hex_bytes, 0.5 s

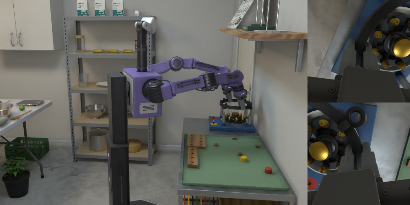R 575 545 1953, 27 96 4, 17 0 -99, 14. L 540 545 2149, 25 97 4, 17 0 -99, 14. Base. Camera 705, 0 25 97, 100 0 0

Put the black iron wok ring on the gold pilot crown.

79B8438EB7F27BE84CFFF7D984A9127DB7D684CFFF800800800
